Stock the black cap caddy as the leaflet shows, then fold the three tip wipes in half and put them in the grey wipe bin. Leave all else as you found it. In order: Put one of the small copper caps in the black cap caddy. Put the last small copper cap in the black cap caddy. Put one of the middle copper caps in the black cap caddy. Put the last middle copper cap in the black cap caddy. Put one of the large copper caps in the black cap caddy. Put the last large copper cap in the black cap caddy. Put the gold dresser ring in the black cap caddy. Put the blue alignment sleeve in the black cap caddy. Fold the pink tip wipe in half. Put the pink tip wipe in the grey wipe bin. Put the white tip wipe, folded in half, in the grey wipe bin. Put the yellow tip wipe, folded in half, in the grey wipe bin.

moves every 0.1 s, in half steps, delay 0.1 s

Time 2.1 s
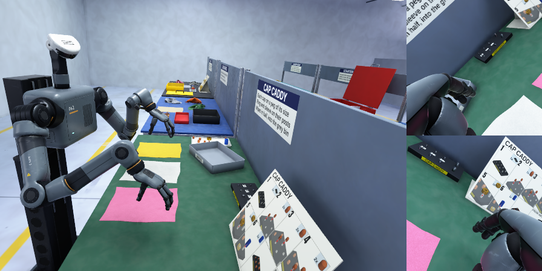C519 R461629444500600499599500488096t517487622i529606624m506607625r482607621e360625438 L447603560500600500401500512096t517513622i529394623m506393625r482393621e385624609

hold
Lm500502500
Lm500519499r501511501
Lm500544486r504542495
Li500501500m500555464r505563468
Lm500541457r504551450
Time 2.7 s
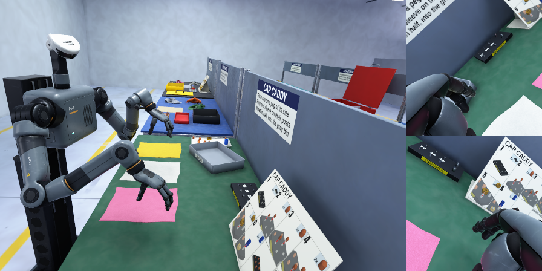C519 R461629444500600499599500488096t517487622i529606624m506607625r482607621e360625438 L447603560500600500401500512086t517513622i529394624m506427617r485422620e385624609

Lr501524457
hold
Lm500501494r500501493
Lm500500495r500499495
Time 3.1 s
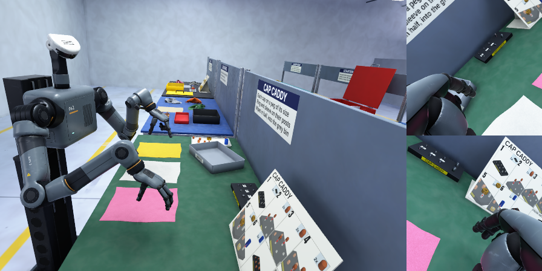C519 R461629444500600499599500488096t517487622i529606624m506607625r482607621e360625438 L447603560500600500401500512071t517513622i529395624m506456579r487461571e385624609

B500500502
B500500508
B500500517
B500500527
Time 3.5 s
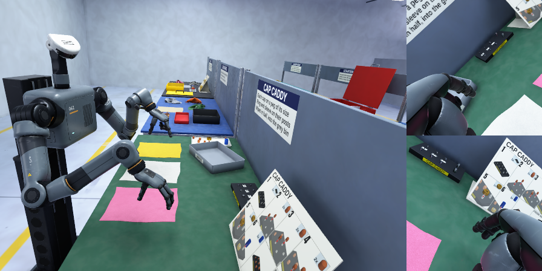C519 R462629446500600499599500490096t517487622i529606624m506607625r482607621e360625438 L446603562500600500401500511071t517513622i529395624m506456575r487460567e385624610

R501500504 L500500503 B500500534
B500500541
L500500503 B500500548
B500500554
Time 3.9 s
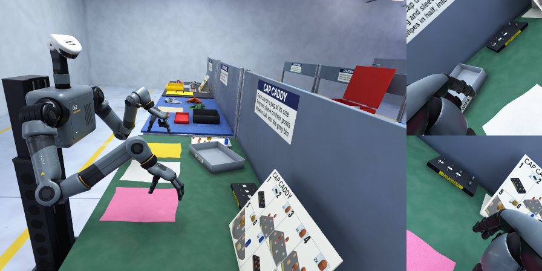C519 R471629462500600499600500501096t517487622i529606624m506607625r482607621e369625442 L442603575500600500400500500071t517513622i529395624m506456575r487460567e377624615

B500500560
R500498503 B500500565
B500500570
L499500501 B500500574
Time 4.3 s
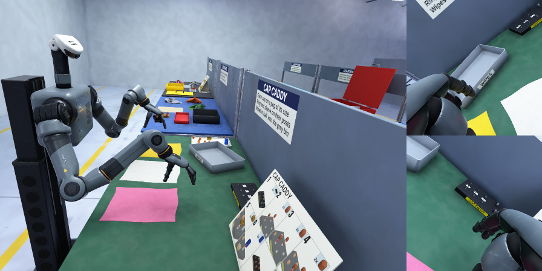C519 R481629490500600499598500519096t517487622i529606624m506607625r482607621e384625451 L432603596500600500402500481071t517513622i529395624m506456575r487460567e360624622

B500500577
B500500579
B500500581
B500500582
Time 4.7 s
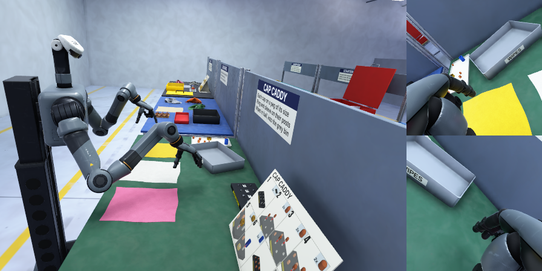C519 R486629527500600499591500542096t517487622i529606624m506607625r482607621e401625466 L413603619500600500409500458071t517513622i529395624m506456575r487460567e338624627

B500500582
B500500581
B500500579
B500500576
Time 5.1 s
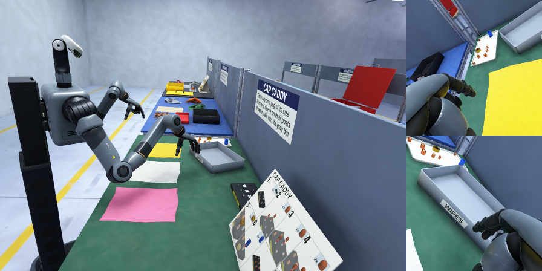C519 R482629566500600499577500563096t517487622i529606624m506607625r482607621e414625487 L388603637500600500422500437071t517513622i529395624m506456575r487460567e313624627

B500500573
B500500568
B500500563
B500500557
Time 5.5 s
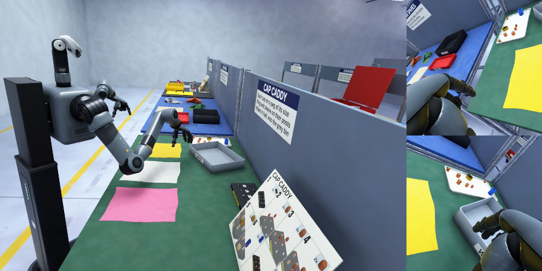C519 R470629599500600499562500579096t517487622i529606624m506607625r482607621e422625507 L363603648500600500438500422071t517513622i529395624m506456575r487460567e292624621

B500500551
R501500499 L501500499 B500500544
B500500536
B500500529
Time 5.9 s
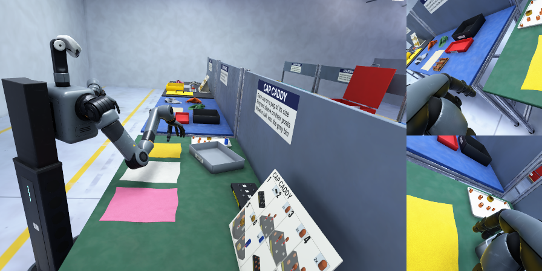C519 R458629620501600499549500587096t517487622i529606623m506607625r482607621e424625522 L345604651500600500450500413071t517513622i529395624m506456575r487460567e278624614

R501500499 B500500521
B500500513
R501500496 L501498499
B507500500
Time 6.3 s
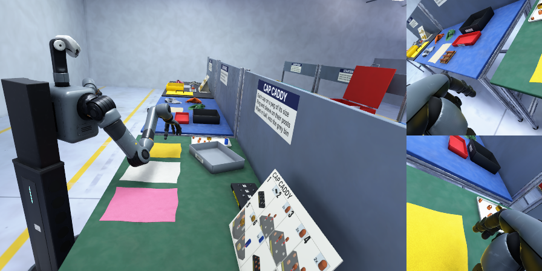C519 R453629627501600500544500590096t517487622i529606623m506607625r482607621e425625529 L338603652500600500455500410071t517513622i529395624m506456575r487460567e272624610

R501500499 B520500499
B534500499
B545500500
L504506510 B553500500
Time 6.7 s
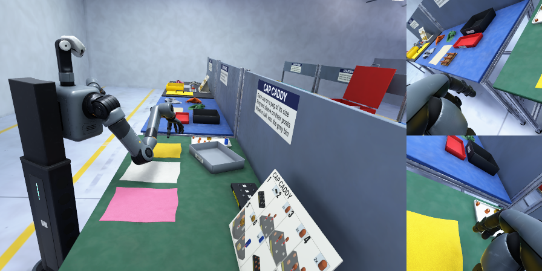C519 R457628635501600500544500590096t517487622i529606624m506607625r482607621e428625536 L343603661501600501455501411071t517513622i529395624m506456575r487460567e276624618

B558500500
B560500500
B558500500
B553500500
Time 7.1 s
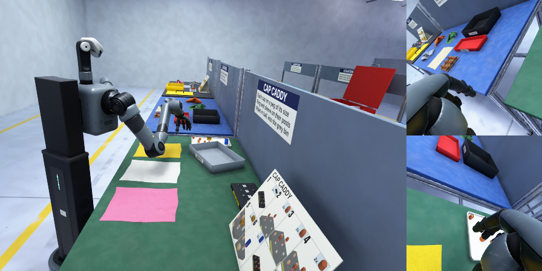C519 R469629659501600500544500590096t517487622i529606624m506607625r482607621e439625558 L355603685500600500455500411071t517513622i529395624m506456575r487460567e287624640

B544500500
B533500500
B520500500
B507500499
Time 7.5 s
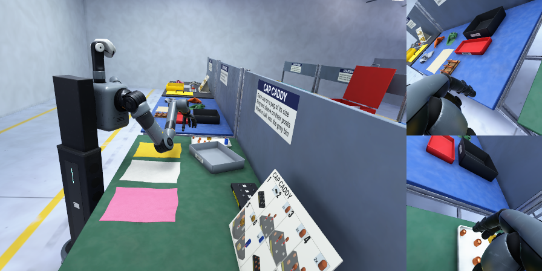C519 R477630675500600499544501590096t517487622i529606623m506607625r482607621e448625576 L363604701500600500455500411071t517513622i529395624m506456575r487460567e296624658

B501500496
B500500489
B501500481
B502500474
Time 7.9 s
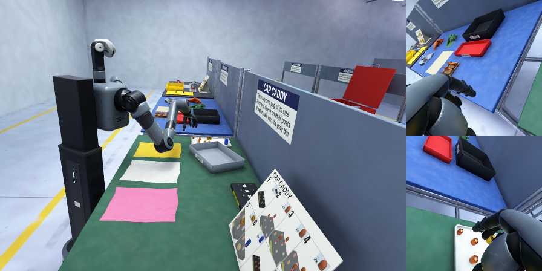C519 R479629673501600500546500589096t517487622i529606623m506607625r482607621e449625577 L365603701501600500454500411071t517513622i529395624m506456575r487460567e298624660

R503502500 L504500501 B503500468
B504500462
R500498497 B505500456
R501500499 L501500499 B505500450
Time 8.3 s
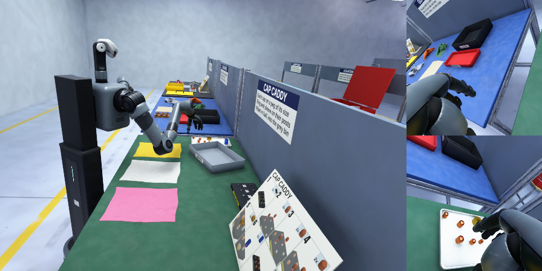C519 R489629660501600500555500583096t517487622i529606623m506607625r482607621e449625569 L379603700500600500445500417071t517513622i529395624m506456575r487460567e306624667

B505500445
R501500499 B506500440
B507500436
B507500431
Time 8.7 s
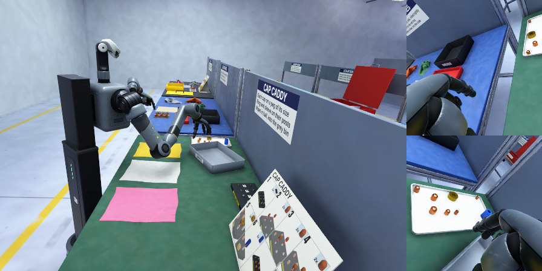C519 R503629638500600499569500573096t517487622i529606623m506607625r482607621e447625555 L401603696500600500431500428071t517513622i529395624m506456575r487460567e323624675

B507499427
R500500497 L501500499 B508499424
B508499421
B508499419
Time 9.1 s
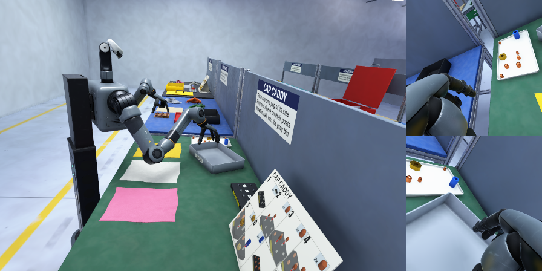C519 R514629605500600499583500555096t517487622i529606623m506607625r482607621e441625537 L428603685500600500417500445071t517513622i529395624m506456575r487460567e346623682

B508499417
B508499417
B509499417
B509499417
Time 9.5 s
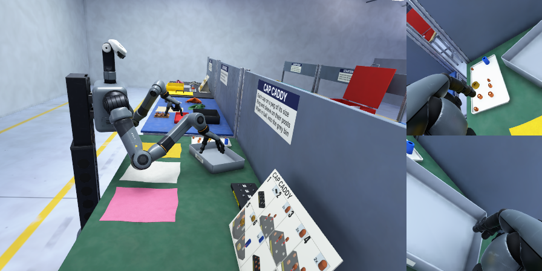C519 R517629566500600499595500533096t517487622i529606623m506607625r482607621e430625519 L454603665500600500405500468071t517513622i529395624m506456575r487460567e374623683

B508499417
B508499419
B508499421
B508499424
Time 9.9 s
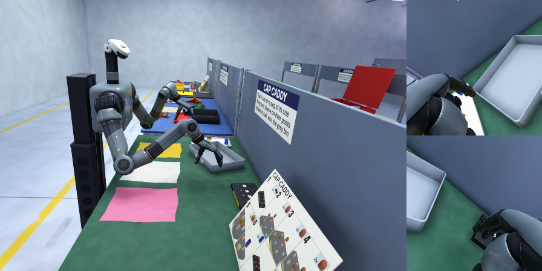C519 R511629528500600499600500508096t517487622i529606623m506607625r482607621e415625505 L475603640500600500400500492071t517513622i529395624m506456575r487460567e402623677

B507499426
B507499430
B506499434
B506499439
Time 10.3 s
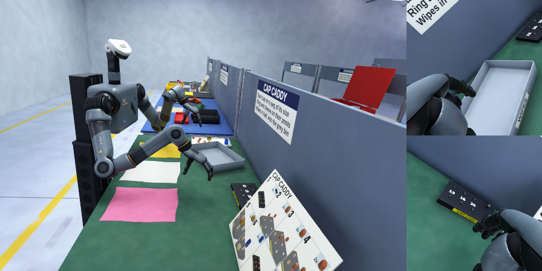C519 R498629497500600499599500485096t517487622i529606623m506607625r482607621e398625495 L488603614500600500401500515071t517513622i529395624m506456575r487460567e425623666

B506499444
R501500501 B505499449
L500500503 B504499454
B504499460
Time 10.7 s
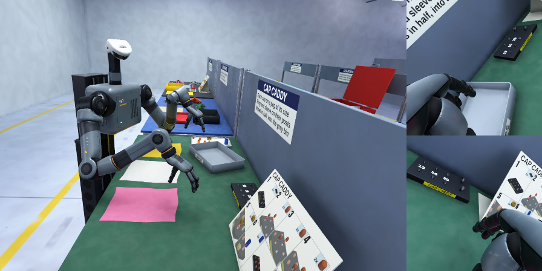C519 R483629476500600500595500469096t517487622i529606623m506607625r482607621e384625491 L493603592500600500405500531071t517513622i529395624m506456575r487460567e441623654

R500498503 B504499466
B503499473
B502499480
B501499486
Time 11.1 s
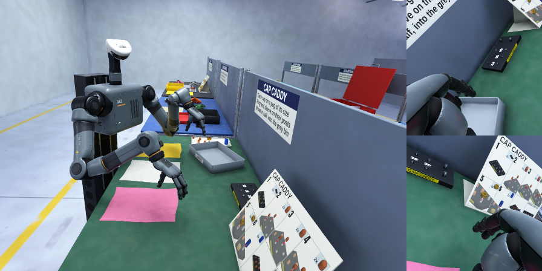C519 R473629465500600500591500460096t517487622i529606623m506607625r482607621e375625489 L494603580500600500409500541071t517513622i529395624m506456575r487460567e449624645

R500498503 L500500503 B500499493
hold
hold
hold
